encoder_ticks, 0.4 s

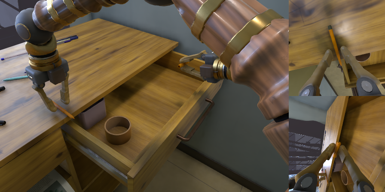R joints 68 -4 97 83 3 56 -21, 548 218 192, 78 53 -33, -26 -19 -95, 10. L joints 119 22 -48 66 38 -61 -19, 446 612 154, 0 1 -100, 69 -73 -1, 24. Torso joints 224. Camera -9 454 522, 77 -14 -62, -16 -99 3
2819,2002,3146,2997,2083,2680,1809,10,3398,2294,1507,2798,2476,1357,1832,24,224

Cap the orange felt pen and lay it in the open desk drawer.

2819,2002,3146,2998,2083,2680,1809,0,3385,2298,1517,2795,2479,1368,1832,24,224
